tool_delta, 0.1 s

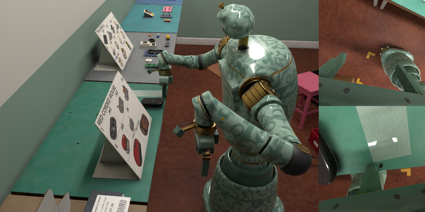R 21 890 1519, -2 99 -16, 10 16 98, 0. L 134 707 786, 0 100 0, -4 0 100, 110. Base. Camera 903, 0 53 85, 100 1 0

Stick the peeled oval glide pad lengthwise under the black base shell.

R500506503499500500500 L501501500500500500500 B500500500
